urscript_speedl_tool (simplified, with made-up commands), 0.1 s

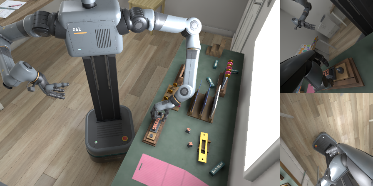R -375 794 731, 89 39 25, -43 89 13, 96, tips 17 -13 122, 29 106 123, 6 107 125, -18 107 121. L 119 951 671, -13 93 -34, 99 14 -2, 25, tips 17 -18 123, 26 -75 125, 6 -44 74, -13 -40 66. Base. Camera 1009, 1 74 67, 100 -2 0

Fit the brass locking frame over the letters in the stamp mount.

right: speedl(in_tool([0.000, 0.000, 0.000, 0.00, 0.00, 0.00]), a=5)
right: rq_move(0)
right: set_thumb([0.000, 0.000, 0.000])
right: set_index([0.000, 0.000, 0.000])
right: set_middle([0.000, 0.000, 0.000])
right: set_ring([0.000, 0.000, 0.000])
left: speedl(in_tool([-0.010, -0.004, -0.027, 0.00, 0.00, 0.00]), a=5)
left: rq_move(187)
left: set_thumb([0.000, 0.000, 0.000])
left: set_index([0.000, 0.000, 0.000])
left: set_middle([0.000, 0.000, 0.000])
left: set_ring([0.000, 0.000, 0.000])
set_base([0.000, 0.000, 0.00])
